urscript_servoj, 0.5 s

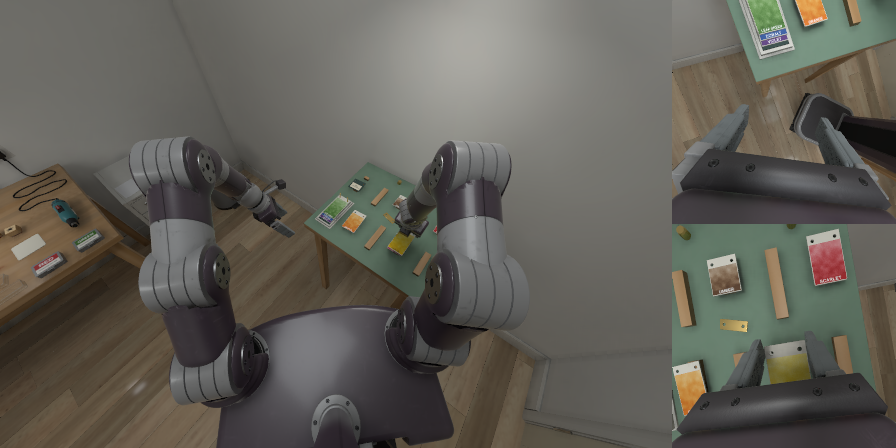R joints 14 9 50 102 -103 14 -48, 418 -333 81, 29 -32 -90, -72 -69 1, 57. L joints 2 41 5 102 43 40 69, 481 107 112, 2 -43 -90, -96 -26 10, 94. Torso joints 717. Base. Camera 14 -10 761, 56 -7 -83, -13 -99 0
servoj([0.2471, 0.1562, 0.8775, 1.7784, -1.7948, 0.2435, -0.8318]) # right
rq_move(101) # right
servoj([0.0375, 0.7111, 0.0930, 1.7823, 0.7483, 0.6911, 1.2006]) # left
rq_move(0) # left
set_torso([0.717])
set_base([0.000, 0.000, 0.0000])

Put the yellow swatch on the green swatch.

servoj([-0.0355, 0.5963, 0.3441, 1.7601, -1.2254, 0.3536, -1.1608]) # right
rq_move(128) # right
servoj([0.0380, 0.7096, 0.0935, 1.7839, 0.7491, 0.6917, 1.1992]) # left
set_base([0.000, 0.000, 0.0002])
